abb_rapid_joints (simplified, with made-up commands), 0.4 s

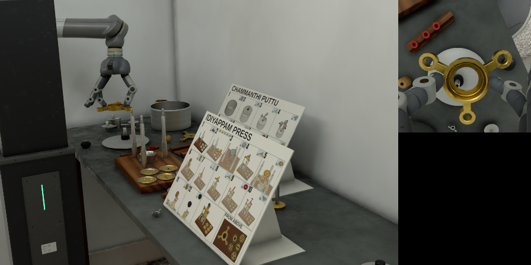R joints 3 88 -90 125 45 106 141, 190 -364 960, -16 10 -98, 53 85 0, 63, tips 0 -42 175, 30 101 174, 0 45 177, -30 108 170. Torso joints 844. Base. Camera -1766 257 1437, 86 -43 -29, -45 -89 -3
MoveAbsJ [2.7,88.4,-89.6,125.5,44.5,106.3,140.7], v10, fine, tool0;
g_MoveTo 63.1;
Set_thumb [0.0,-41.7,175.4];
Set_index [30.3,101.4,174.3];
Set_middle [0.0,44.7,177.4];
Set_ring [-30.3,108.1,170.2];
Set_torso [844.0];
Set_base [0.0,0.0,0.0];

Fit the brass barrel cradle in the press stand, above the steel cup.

MoveAbsJ [19.8,83.7,-94.6,124.4,35.1,110.9,147.3], v300, fine, tool0;
g_MoveTo 48.5;
Set_thumb [0.0,-20.8,170.6];
Set_index [30.3,108.1,169.6];
Set_middle [0.0,15.0,170.5];
Set_ring [-30.3,108.6,169.8];
Set_base [-0.2,0.0,0.0];
